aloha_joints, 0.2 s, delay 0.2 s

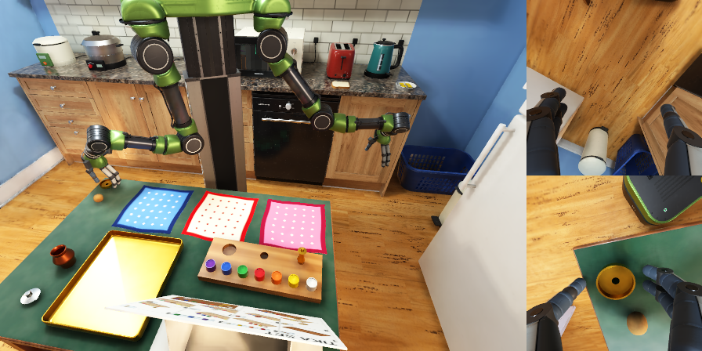R joints 77 -16 132 -28 -86 -139, 101 -530 824, 0 0 -100, 55 84 0, 79, tips 0 -49 145, 12 47 147, -12 48 147. L joints 65 32 63 -38 -110 -73, 253 740 772, 0 0 -100, -100 0 0, 126, tips 0 75 145, 12 -74 147, -12 -74 147. Torso joints 561. Base. Camera 1105 -160 1534, -74 25 -63, 32 95 0
[1.132, 0.552, 1.107, -0.668, -1.918, -1.283, 1.00, 0.000, 0.075, 0.145, 0.012, -0.074, 0.147, -0.012, -0.074, 0.147, 1.345, -0.277, 2.297, -0.481, -1.505, -2.429, 0.63, 0.000, -0.049, 0.145, 0.012, 0.047, 0.147, -0.012, 0.048, 0.147, 0.561, 0.000, 0.000, 0.000]

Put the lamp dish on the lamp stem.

[1.132, 0.552, 1.107, -0.668, -1.918, -1.283, 1.00, 0.000, 0.075, 0.145, 0.012, -0.074, 0.147, -0.012, -0.074, 0.147, 1.344, -0.285, 2.281, -0.483, -1.483, -2.416, 0.63, 0.000, -0.049, 0.145, 0.012, 0.048, 0.147, -0.012, 0.048, 0.147, 0.562, 0.000, 0.000, 0.000]
